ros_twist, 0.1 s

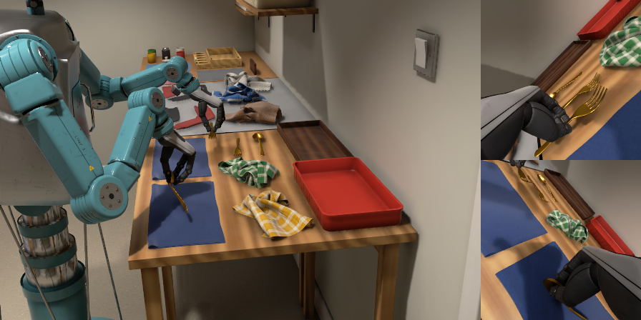R 356 -70 55, -24 -2 -97, 96 15 -24, 0, tips 14 33 123, 20 45 124, 4 46 125. L 507 300 63, 0 0 -100, -99 11 0, 2, tips 16 -38 124, 22 -54 125, 5 -55 125. Base. Camera 296 -1361 603, 17 92 -37, 98 -19 -3

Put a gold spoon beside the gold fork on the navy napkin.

right_twist: {linear: {x: -0.001, y: 0.004, z: -0.020}, angular: {x: -0.08, y: 0.27, z: -0.48}}
right_gripper: {position: 0.000}
right_thumb: {thumb_x: 0.000, thumb_y: 0.000, thumb_z: 0.000}
right_index: {index_x: 0.000, index_y: 0.000, index_z: 0.000}
right_middle: {middle_x: -0.003, middle_y: -0.017, middle_z: -0.004}
left_twist: {linear: {x: 0.000, y: 0.000, z: 0.000}, angular: {x: 0.00, y: 0.00, z: 0.00}}
left_gripper: {position: 0.000}
left_thumb: {thumb_x: 0.000, thumb_y: 0.000, thumb_z: 0.000}
left_index: {index_x: 0.000, index_y: 0.000, index_z: 0.000}
left_middle: {middle_x: 0.000, middle_y: 0.000, middle_z: 0.000}
cmd_vel: {linear: {x: 0.000, y: 0.000}, angular: {z: 0.00}}
